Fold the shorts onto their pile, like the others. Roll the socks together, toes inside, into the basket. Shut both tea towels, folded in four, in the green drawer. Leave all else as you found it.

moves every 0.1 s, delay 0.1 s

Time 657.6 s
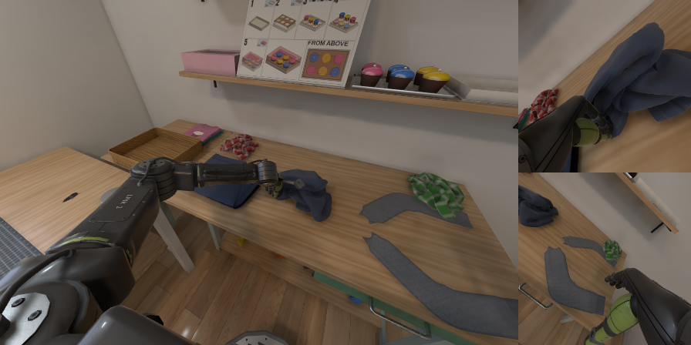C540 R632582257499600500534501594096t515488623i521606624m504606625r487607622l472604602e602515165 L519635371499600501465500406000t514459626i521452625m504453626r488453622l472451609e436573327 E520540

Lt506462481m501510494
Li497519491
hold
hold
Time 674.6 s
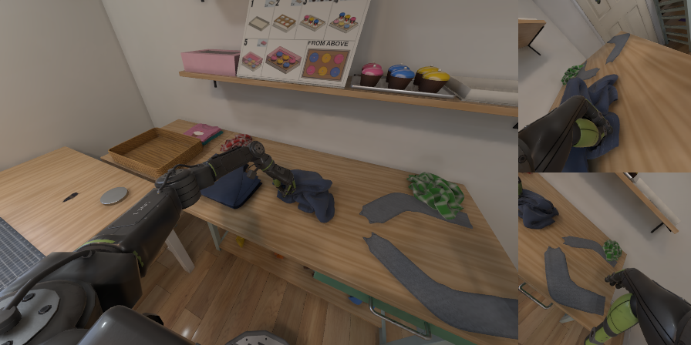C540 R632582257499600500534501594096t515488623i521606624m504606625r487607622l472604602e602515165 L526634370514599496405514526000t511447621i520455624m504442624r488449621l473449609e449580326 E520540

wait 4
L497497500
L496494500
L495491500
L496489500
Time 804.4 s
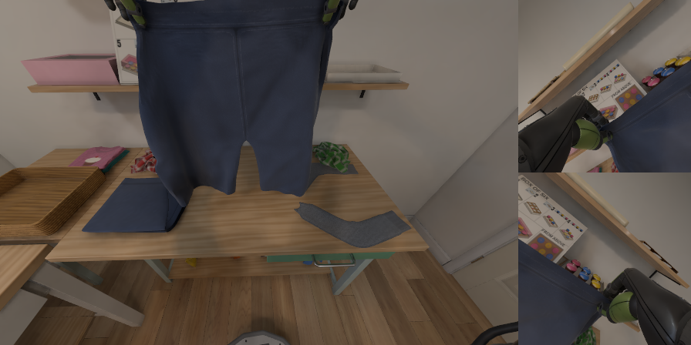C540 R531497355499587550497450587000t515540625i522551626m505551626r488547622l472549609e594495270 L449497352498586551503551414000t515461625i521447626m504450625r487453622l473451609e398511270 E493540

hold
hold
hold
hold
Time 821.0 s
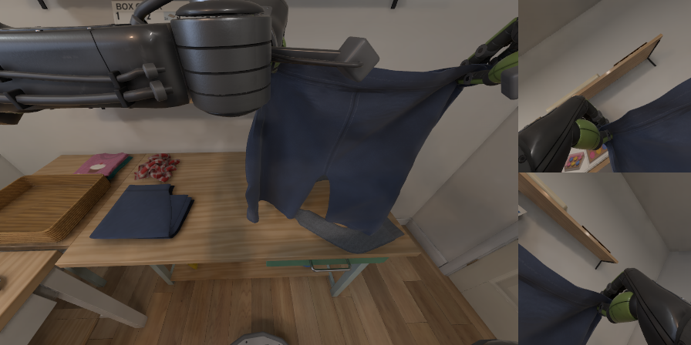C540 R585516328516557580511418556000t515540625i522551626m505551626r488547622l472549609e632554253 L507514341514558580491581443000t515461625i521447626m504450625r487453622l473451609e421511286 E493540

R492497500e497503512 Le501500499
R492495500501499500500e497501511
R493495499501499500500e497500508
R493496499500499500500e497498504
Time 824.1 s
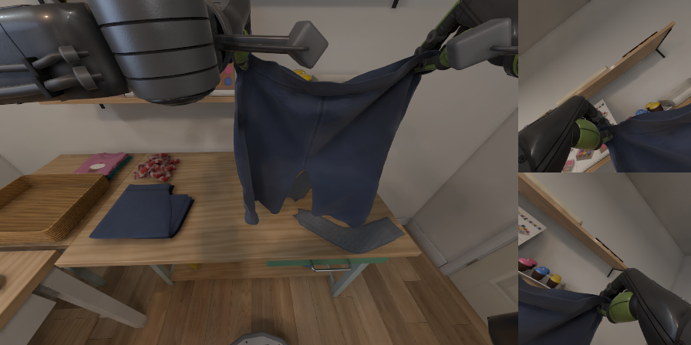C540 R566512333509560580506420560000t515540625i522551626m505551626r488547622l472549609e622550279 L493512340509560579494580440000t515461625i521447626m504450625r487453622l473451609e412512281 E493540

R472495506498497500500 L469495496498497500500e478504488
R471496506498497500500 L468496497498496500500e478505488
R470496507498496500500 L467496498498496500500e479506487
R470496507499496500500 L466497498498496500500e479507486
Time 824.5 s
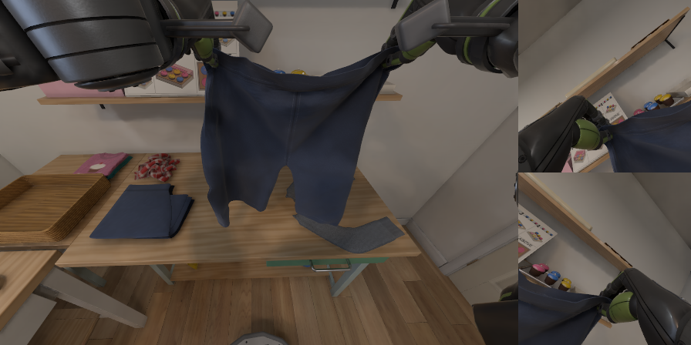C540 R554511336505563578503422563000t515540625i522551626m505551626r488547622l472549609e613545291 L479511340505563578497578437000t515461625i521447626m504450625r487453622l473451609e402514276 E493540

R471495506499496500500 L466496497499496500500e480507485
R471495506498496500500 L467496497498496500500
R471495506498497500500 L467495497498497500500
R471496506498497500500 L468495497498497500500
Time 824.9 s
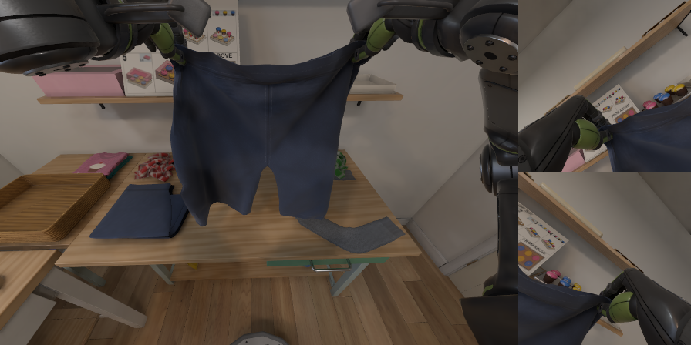C540 R541510340500565576500424565000t515540625i522551626m505551626r488547622l472549609e603541299 L465510339501565576501576435000t515461625i521447626m504450625r487453622l473451609e393516269 E493540

R471496506498496500500 L468496497498496500500
R471496507499496500500 L468496498498496500500
R472496507499497500500 L468496498498496500500e485507483
R472496506498497500500 L468496497498496501500
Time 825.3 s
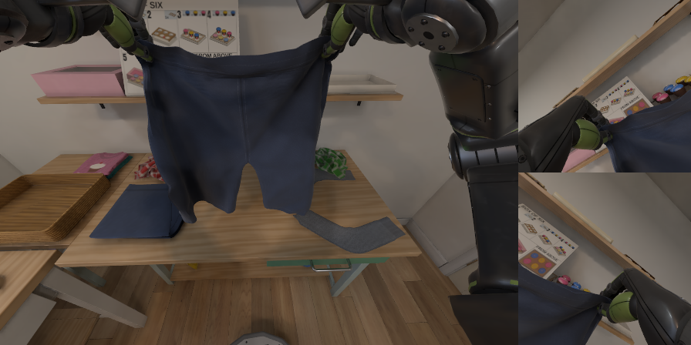C540 R529509343497567574496426567000t515540625i522551626m505551626r488547622l472549609e593538305 L451509339497567574504574433000t515461625i521447626m504450625r487453622l473451609e386521263 E493540

R472495506498496500500 L468496497498497501500
R472495506498496500500 L469496497498497500500
R473496507499497500500 L469496498498496500500
R475497506499497501500 L471496498499496500500
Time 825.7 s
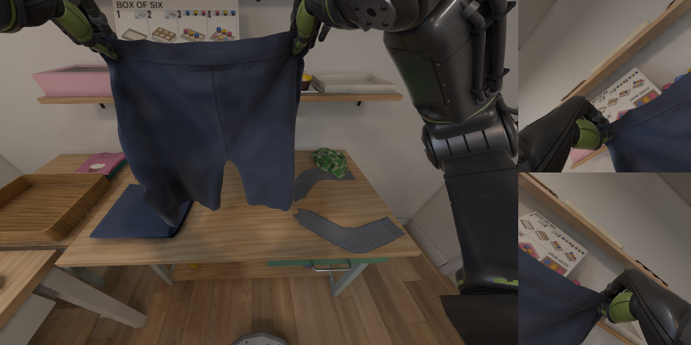C540 R516507346493570571493428569000t515540625i522551626m505551626r488547622l472549609e583535309 L437508338493570571507572431000t515461625i521447626m504450625r487453622l473451609e380524256 E493540

R485497503499498501500 L482497498
hold
hold
R504499498
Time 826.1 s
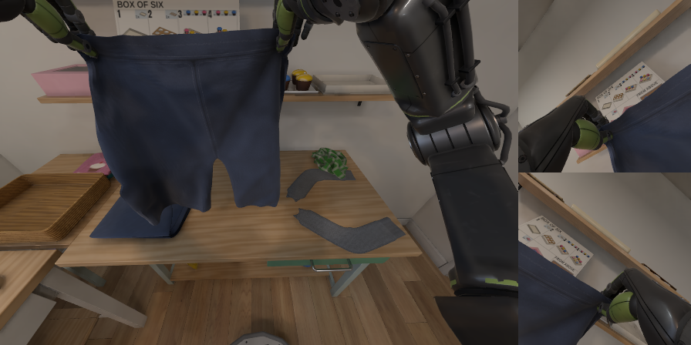C540 R510507348491571570491429570000t515540625i522551626m505551626r488547622l472549609e578534311 L430507338491570571509571430000t515461625i521447626m504450625r487453622l473451609e378527253 E493540

hold
R501499499
R501499499 L501499499
R503499500 L502499499
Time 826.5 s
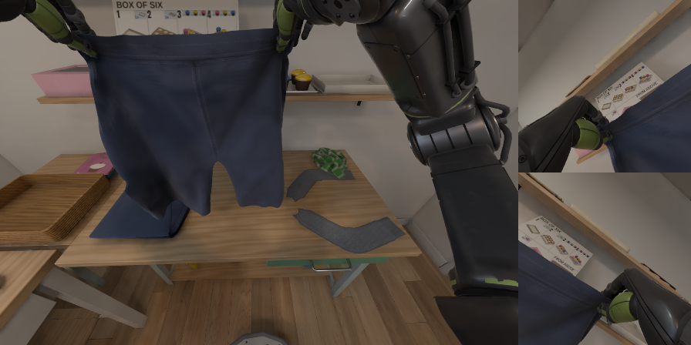C540 R510507348491571570492429570000t515540625i522551626m505551626r488547622l472549609e578534311 L430507338491570571509571430000t515461625i521447626m504450625r487453622l473451609e378527253 E493540

R503499499
hold
R502499498
hold
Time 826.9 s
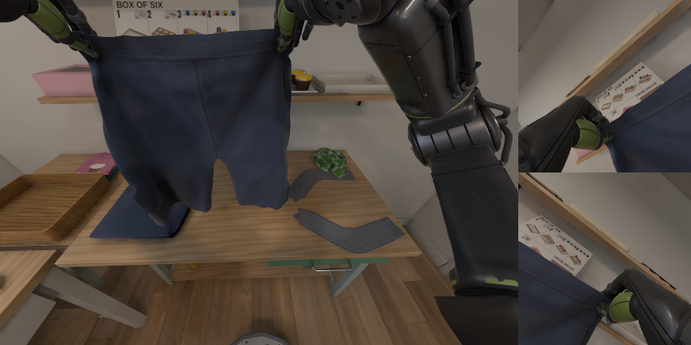C540 R511507348491571570492429570000t515540625i522551626m505551626r488547622l472549609e578534311 L431507338491570571509571430000t515461625i521447626m504450625r487453622l473451609e378527253 E493540

hold
B492496494
B479490483
B467485473
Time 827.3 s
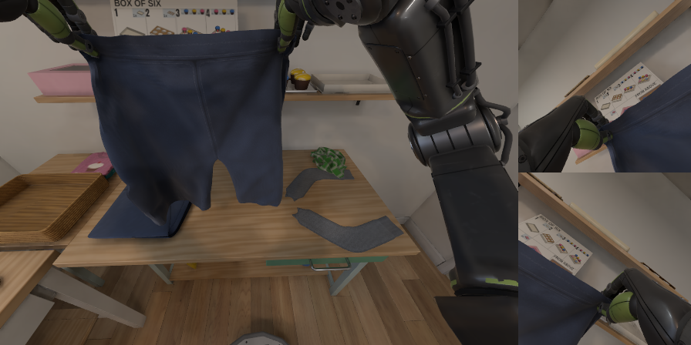C540 R511508348492571570491430571000t515540625i522551626m505551626r488547622l472549609e578534310 L431508338491571570510571430000t515461625i521447626m504450625r487453622l472451609e379526251 E493540

B462483469
B467484473
B480490484
hold
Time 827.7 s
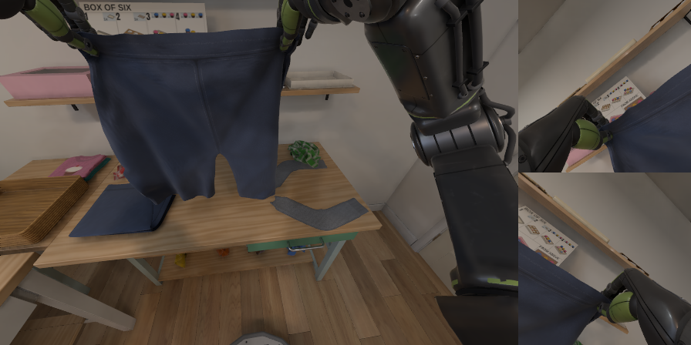C540 R511506347491570571492428569000t515540625i522551626m505551626r488547622l472549609e575534314 L431506337490569572508572431000t515461625i521447626m504450625r487453622l473451609e375526256 E493540

hold
hold
hold
hold
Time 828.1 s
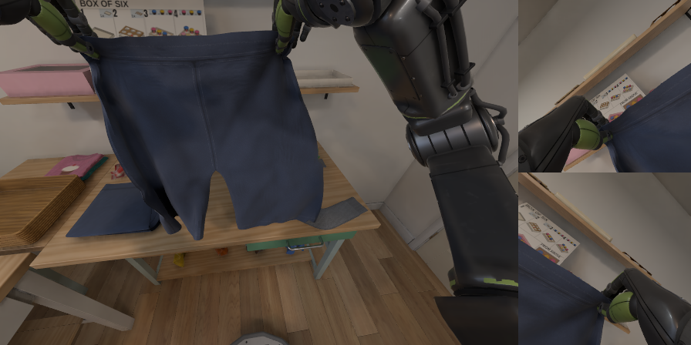C540 R511508349492571570491430571000t515540625i522551626m505551626r488547622l472549609e579535309 L430509339491571570510571430000t515461625i521447626m504450625r487453622l473451609e380527251 E493540

hold
hold
hold
hold
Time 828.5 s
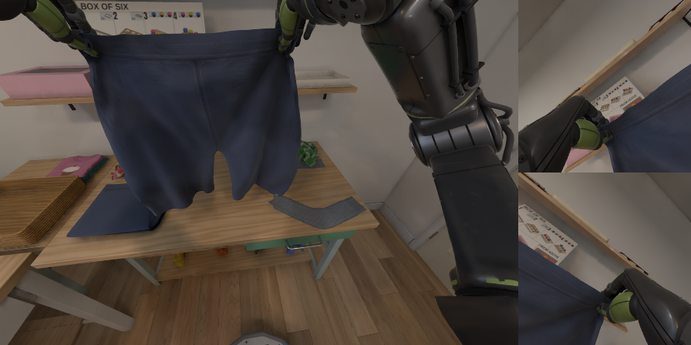C540 R511507348491570571492429570000t515540625i522551626m505551626r488547622l472549609e578535311 L431507338491570571509572431000t515461625i521447626m504450625r487453622l473451609e377527254 E493540

hold
R501498498 L501498498 E502502
E513511
R503497495 E527522
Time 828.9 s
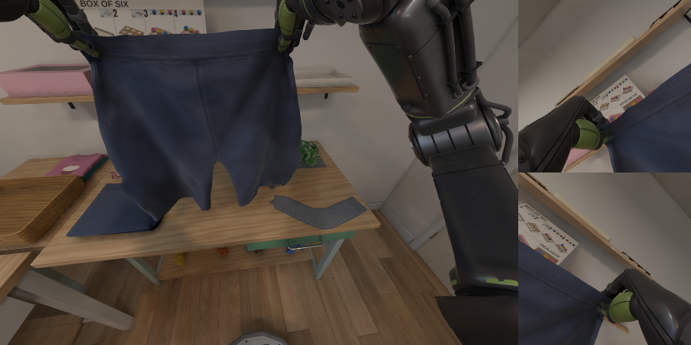C540 R512507348492571570492429570000t515540625i522551626m505551626r488547622l472549609e579534310 L431507338491570571509571430000t515461625i521447626m504450625r487453622l473451609e379526253 E493540

E531525
hold
hold
hold
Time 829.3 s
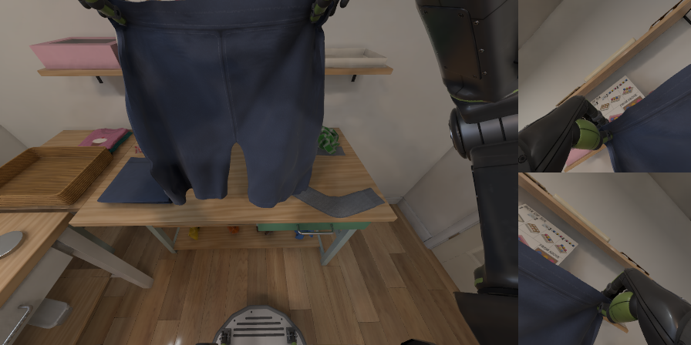C545 R525505347499571571500429571000t515540625i522551626m505551626r488547622l472549609e587532302 L444505346499570571501571430000t515461625i521447626m504450625r487453622l473451609e382524268 E500545

hold
hold
hold
hold
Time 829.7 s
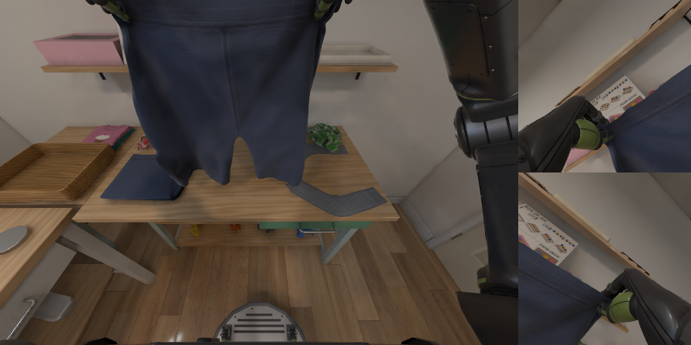C546 R526505347500571571500429571000t515540625i522551626m505551626r488547622l472549609e588532301 L445505347500570571501571430000t515461625i521447626m504450625r487453622l473451609e382524269 E500546

hold
hold
hold
hold
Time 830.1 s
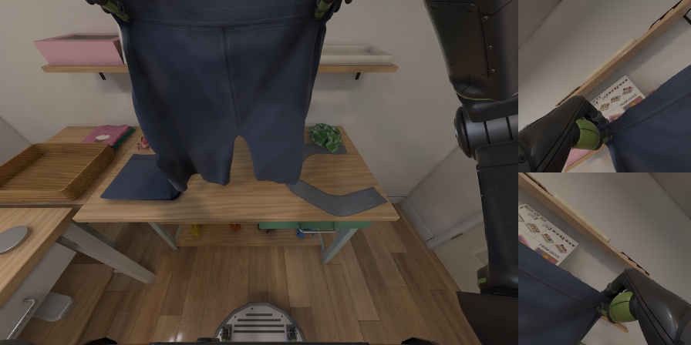C546 R526505347500571571500429571000t515540625i522551626m505551626r488547622l472549609e588532301 L445505347500570571501571430000t515461625i521447626m504450625r487453622l473451609e382524269 E500546

hold
hold
hold
hold
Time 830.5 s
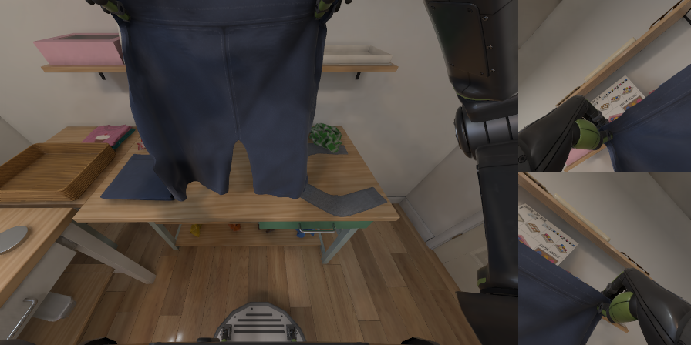C546 R526505347500571571500429571000t515540625i522551626m505551626r488547622l472549609e588532301 L445505347500570571501571430000t515461625i521447626m504450625r487453622l473451609e382524269 E500546

hold
hold
hold
hold
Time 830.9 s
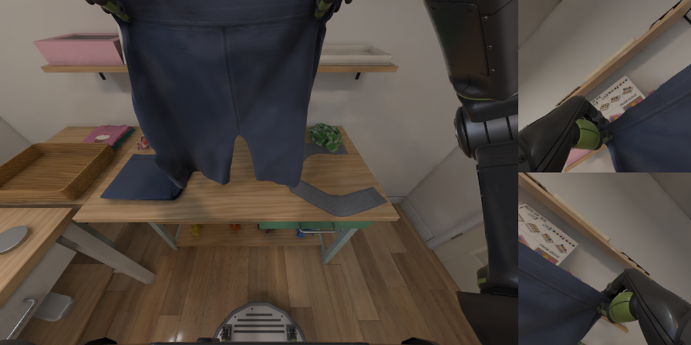C546 R526505347500571571500429571000t515540625i522551626m505551626r488547622l472549609e588532301 L445505347500570571501571430000t515461625i521447626m504450625r487453622l473451609e382524269 E500546

hold
hold
hold
hold
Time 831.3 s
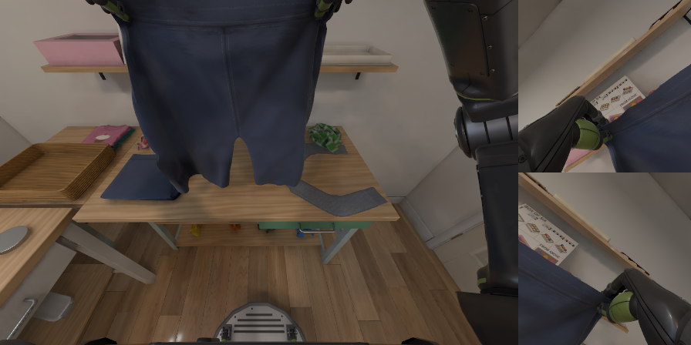C546 R526505347500571571500429571000t515540625i522551626m505551626r488547622l472549609e588532301 L445505347500570571501571430000t515461625i521447626m504450625r487453622l473451609e382524269 E500546

hold
hold
hold
hold
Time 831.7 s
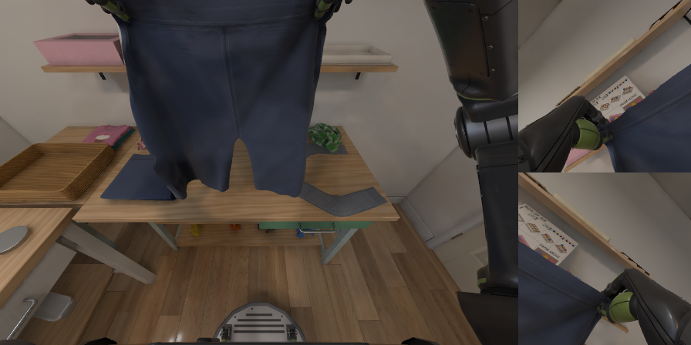C546 R526505347500571571500429571000t515540625i522551626m505551626r488547622l472549609e588532301 L445505347500570571501571430000t515461625i521447626m504450625r487453622l473451609e382524269 E500546

hold
hold
hold
hold
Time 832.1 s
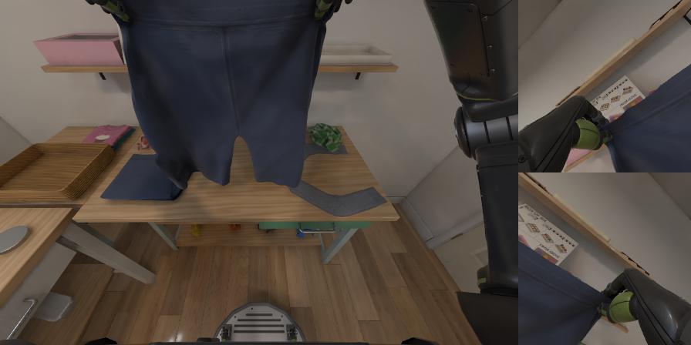C546 R526505347500571571500429571000t515540625i522551626m505551626r488547622l472549609e588532301 L445505347500570571501571430000t515461625i521447626m504450625r487453622l473451609e382524269 E500546

hold
hold
hold
hold
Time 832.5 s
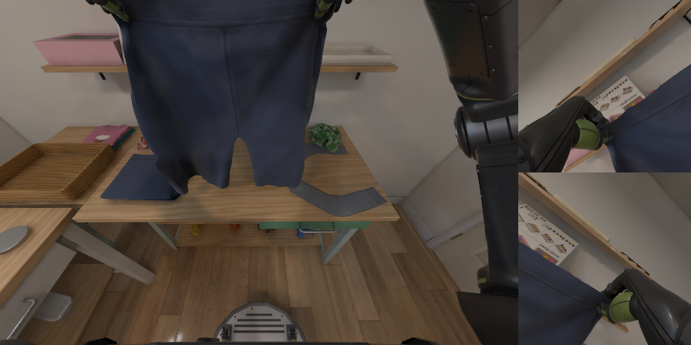C546 R526505347500571571500429571000t515540625i522551626m505551626r488547622l472549609e588532301 L445505347500570571501571430000t515461625i521447626m504450625r487453622l473451609e382524269 E500546

hold
hold
hold
hold
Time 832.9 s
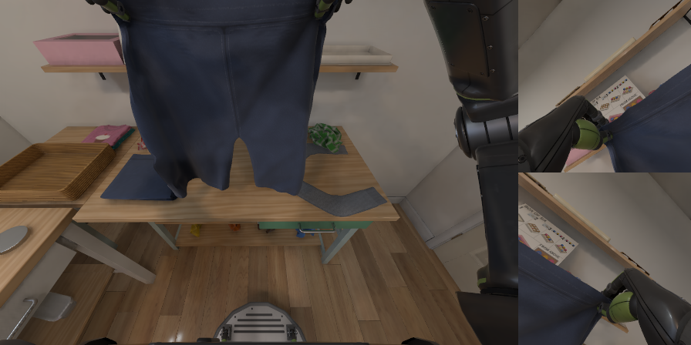C546 R526505347500571571500429571000t515540625i522551626m505551626r488547622l472549609e588532301 L445505347500570571501571430000t515461625i521447626m504450625r487453622l473451609e382524269 E500546

hold
hold
hold
hold
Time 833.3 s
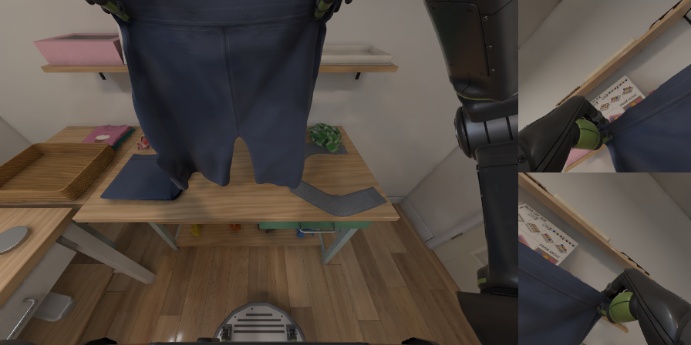C546 R526505347500571571500429571000t515540625i522551626m505551626r488547622l472549609e588532301 L445505347500570571501571430000t515461625i521447626m504450625r487453622l473451609e382524269 E500546

hold
hold
hold
hold
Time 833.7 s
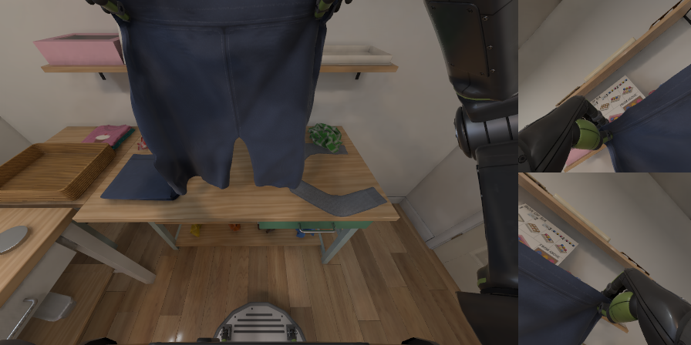C546 R526505347500571571500429571000t515540625i522551626m505551626r488547622l472549609e588532301 L445505347500570571501571430000t515461625i521447626m504450625r487453622l473451609e382524269 E500546

hold
hold
hold
hold
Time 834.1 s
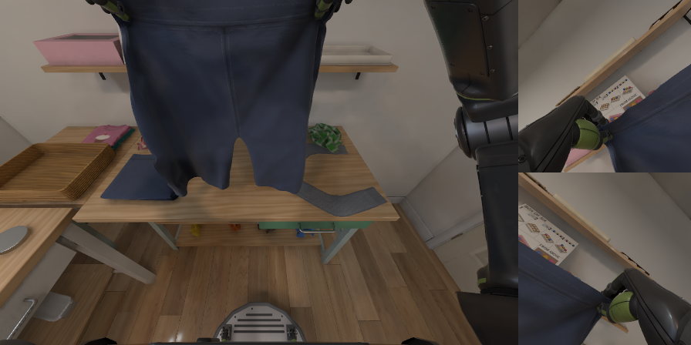C546 R526505347500571571500429571000t515540625i522551626m505551626r488547622l472549609e588532301 L445505347500570571501571430000t515461625i521447626m504450625r487453622l473451609e382524269 E500546

hold
hold
hold
hold
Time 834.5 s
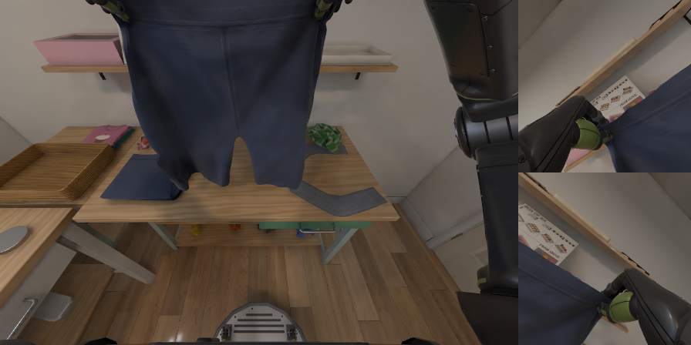C546 R526505347500571571500429571000t515540625i522551626m505551626r488547622l472549609e588532301 L445505347500570571501571430000t515461625i521447626m504450625r487453622l473451609e382524269 E500546

hold
hold
hold
hold
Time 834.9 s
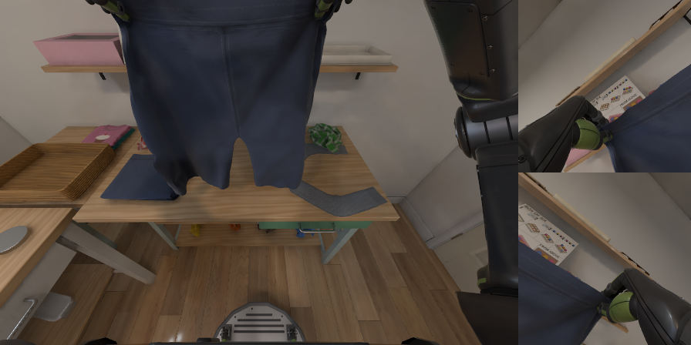C546 R526505347500571571500429571000t515540625i522551626m505551626r488547622l472549609e588532301 L445505347500570571501571430000t515461625i521447626m504450625r487453622l473451609e382524269 E500546

hold
hold
hold
R500498532 L502498532
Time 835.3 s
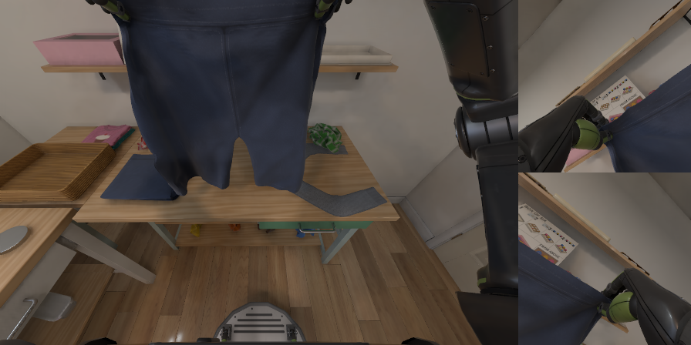C546 R526505347500571571500429571000t515540625i522551626m505551626r488547622l472549609e588532301 L445505347500570571501571430000t515461625i521447626m504450625r487453622l473451609e382524269 E500546

R499498567 L502498567
R500502587e484510509 L502501587e528498537
R501502590e478504509 L502501589e534497537
R501499581e472499509 L501498580e537497536
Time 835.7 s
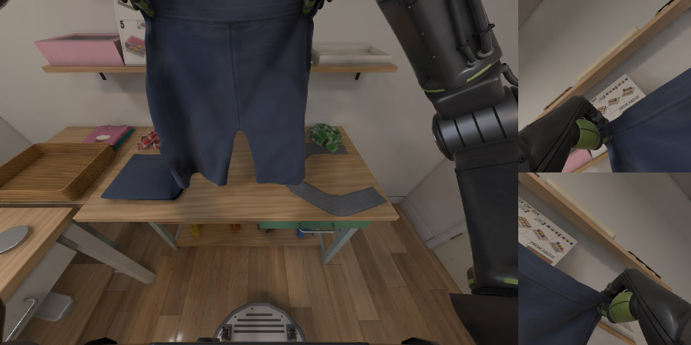C546 R525505375500571570500430571000t515540625i522551626m505551626r488547622l472549609e583535304 L445505375500571571501571429000t515461625i521447626m504450625r487453622l473451609e390524279 E500546

R501497565e469495508 L501497566e538499532
R501496555502500500500e466492506 L500496556e541499530
R501511539e477502505 L500510539e527507522
R501532517 L501532517e503518510
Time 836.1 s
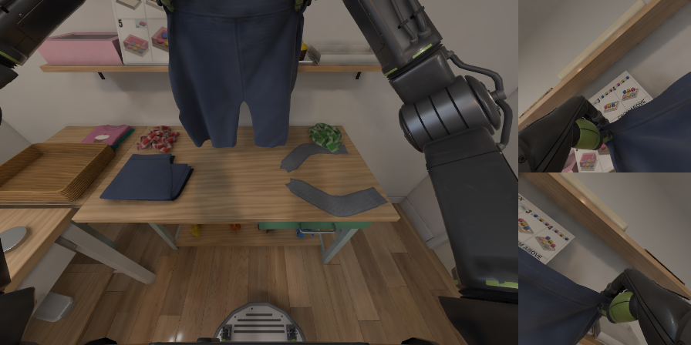C546 R525507405500571570500430571000t515540625i522551626m505551626r488547622l472549609e569533307 L445507405500571571501571429000t515461625i521447626m504450625r487453622l473451609e408523294 E500546

R501559498 L500559498e480531500
R501581486 L500582485e468542493
R501595479501500500500 L501595478e468551491
R501604466 L501604466e468554484
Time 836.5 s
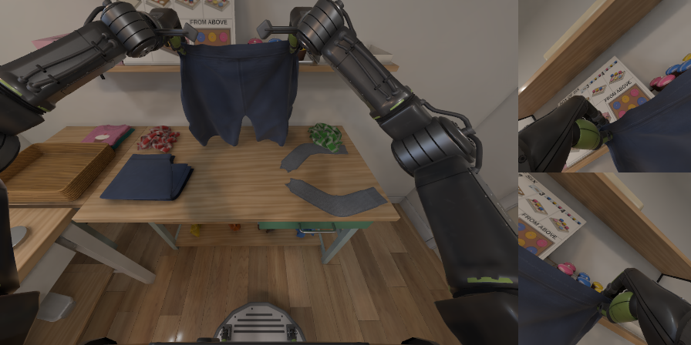C546 R525534403500570571500429570000t515540625i522551626m505551626r488547622l472549609e577549308 L445535402499570571501571430000t515461625i521447626m504450625r487453622l473451609e400534293 E500546

R501611451 L501610452e468556477
R501615436 L501614436
R501615420e528569456 L501614420e474554463
R501605413e524559451 L501604413e480544462
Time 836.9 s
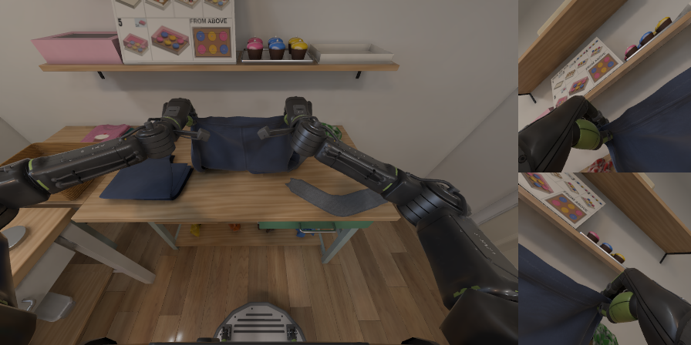C546 R525582380500570571500429570000t515540625i522551626m505551626r488547622l472549609e592579297 L445582379500570572501572430000t515461625i521447626m504450625r487453622l473451609e385558283 E500546

R500585416e517547453 L501584417500500500500e486535466
R500563429e510534462 L501562431e492526473
R501541449e506522473 L500540450e495517482
R501524469e503513483 L500524469e498510489
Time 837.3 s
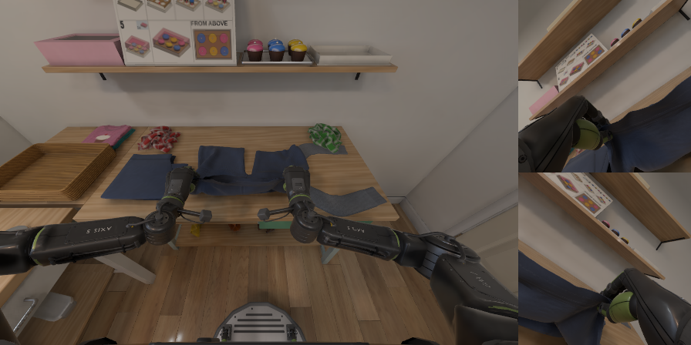C546 R525615348499570571500429570000t515540625i522551626m505551626r488547622l472549609e600601279 L446616347500570572501572430000t515461625i521447626m504450625r487453622l473451609e378575269 E500546

R501510486 L500511487
L500502497
hold
hold
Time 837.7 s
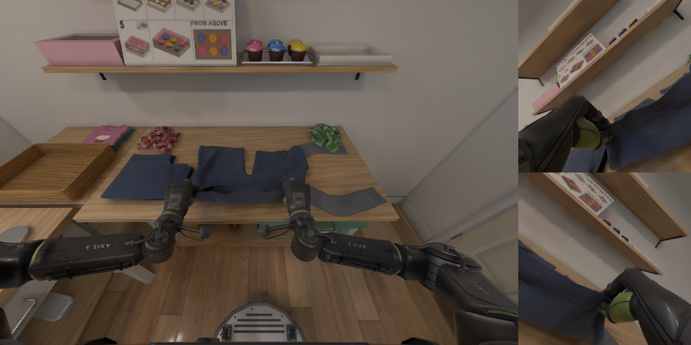C546 R525620342500571571500429571000t515540625i522551626m505551626r488547622l472549609e601604274 L445620342500570572501572430000t515461625i521447626m504450625r487453622l473451609e378577265 E500546

hold
R501504493501500500500 L501504493
R502511487502500500500 L501510487501500500500
R502514484502500500500 L501513485502500500500
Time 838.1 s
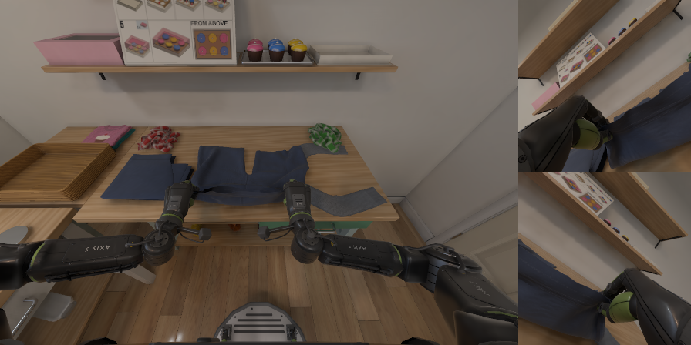C546 R525621340500570571500429570000t515540625i522551626m505551626r488547622l472549609e601605273 L445622340500570572501572430000t515461625i521447626m504450625r487453622l473451609e378578265 E500546

R502513484502500500500 L501512485
R502513485 L501512485501500500500
R502513485502499499500 L501512485501500500500
R502513485e502503493 L501512485502500501500
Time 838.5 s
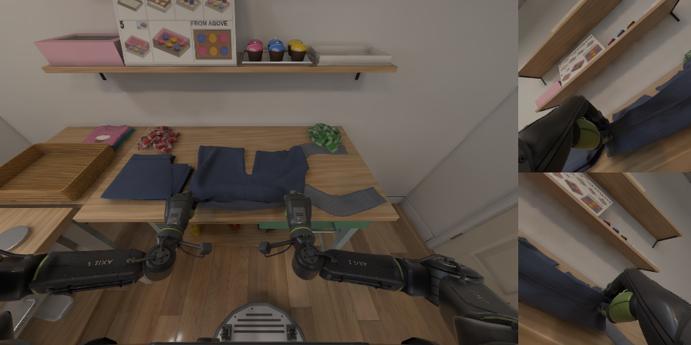C546 R526627334500568573500427568000t515540625i522551626m505551626r488547622l472549609e602608269 L445627334500568573501573432000t515461625i521447626m504450625r487453622l473451609e378581263 E500546

R502513485502500500500 L501512485
R501512486502500500500 L501513485502500500500
R501513486502500500500 L501513486502500500500e503507500
R501513486502500500500 L501513486502500500500
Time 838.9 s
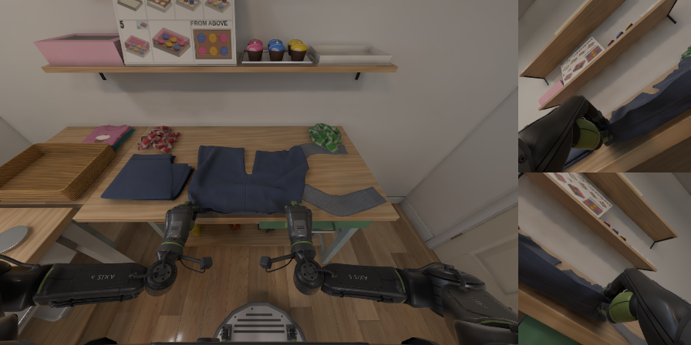C546 R526633328500566575499425566000t515540625i522551626m505551626r488547622l472549609e602609265 L446633328500566575500575434000t515461625i521447626m504450625r487453622l473451609e379585261 E500546

R501513486502500500500 L501512487502500500500
R501513486503500500500 L500513486502500500500
R501513485 L500513486503500500500
R501513486502500500500 L501513486
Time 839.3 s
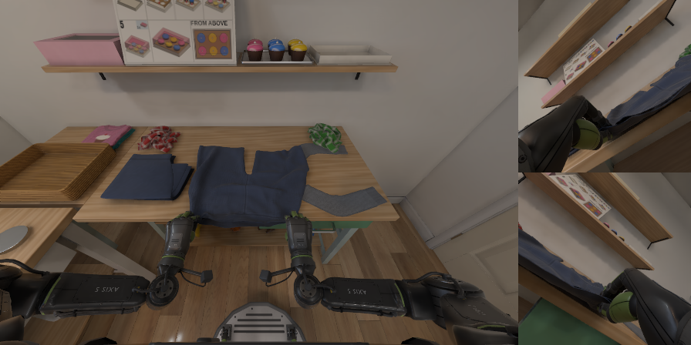C546 R527639322500563578499422563000t515540625i522551626m505551626r488547622l472549609e602613260 L446639322500563577500577437000t515461625i521447626m504450625r487453622l473451609e381589260 E500546

R501512487502500500500 L501512487502500500500
R501507491502500500500 L500507491
R501502496
hold
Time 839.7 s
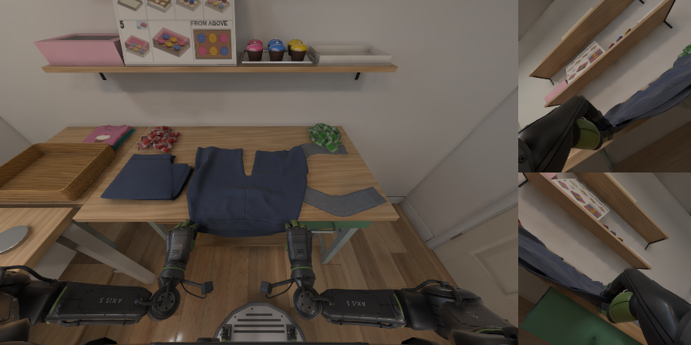C546 R527643318500561579499421561000t515540625i522551626m505551626r488547622l472549609e601614258 L446643318500562579500579438000t515461625i521447626m504450625r487453622l473451609e382592259 E500546

hold
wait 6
Rt505534483i497480490m500490494r500501500l500501500
Rt503518492i498494497m499502498r499511502l498509502
Rt501487500i500517501m500521501r498528502l497526503
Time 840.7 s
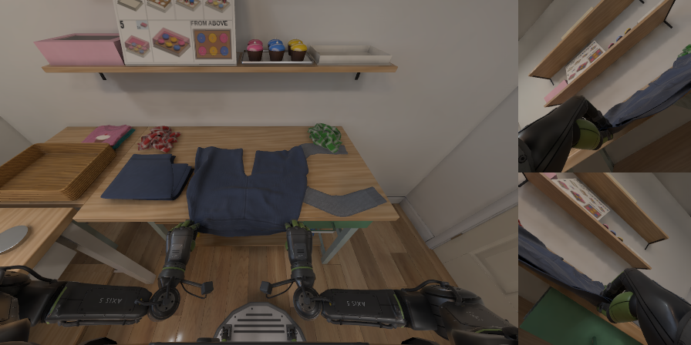C546 R527643318500561579499421561000t514540624i522552626m503551626r488548622l472550609e601614257 L446643318500562578500578438000t515461625i521447626m504450625r487453622l473451609e382592259 E500546

Rt501469501i500533500m501532500r500535499l500532500
Rt501464501i500533499m501525500r501526498l502526498
Rt500478499i499518498m500514499r501512498
Rm500506499r501505499l501507498
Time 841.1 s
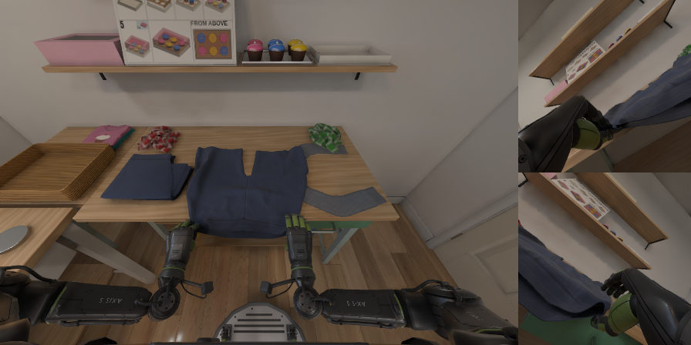C546 R527643318500561579499421561057t515511625i521585626m504581626r487583622l471584610e601614258 L446643318500562578500578438000t515461625i521447626m504450625r487453622l473451609e382592259 E500546

Rt500499500l501503499
Rr500501500
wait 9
R501500498
R503500494
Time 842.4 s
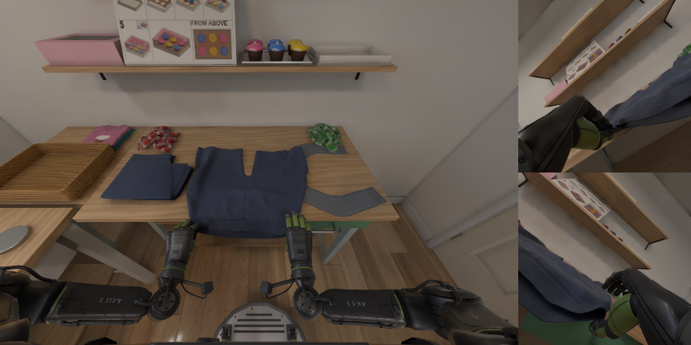C546 R527643318500561579499421561063t515508625i521586625m504586625r487586622l472588609e601614258 L446643318500562578500578438000t515461625i521447626m504450625r487453622l473451609e382592259 E500546

R505499489e505497498
R506499487
R506499487
R506499487
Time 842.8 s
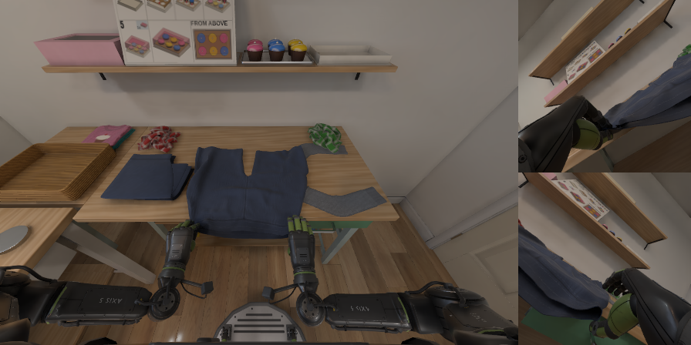C546 R529643314500561579499421561063t515508625i521586625m504586625r487586622l472588609e603613256 L446643318500562578500578438000t515461625i521447626m504450625r487453622l473451609e382592259 E500546

R506500486
R506500487
R505499488
R503499493
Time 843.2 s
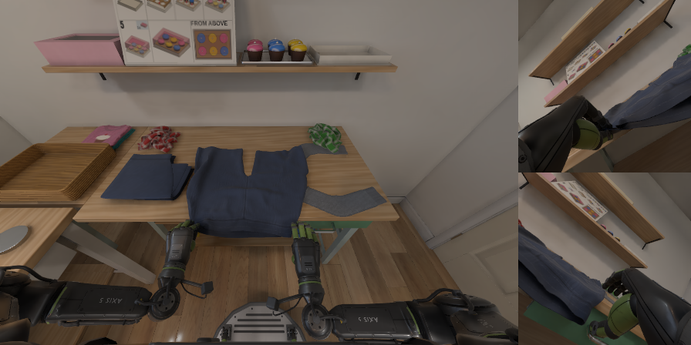C546 R531643309500561579499421561063t515508625i521586625m504586625r487586622l472588609e605613253 L446643318500562578500578438000t515461625i521447626m504450625r487453622l473451609e382592259 E500546

hold
hold
hold
R509484503494497500500t500491499i500509500m500509500r500509500l500508497
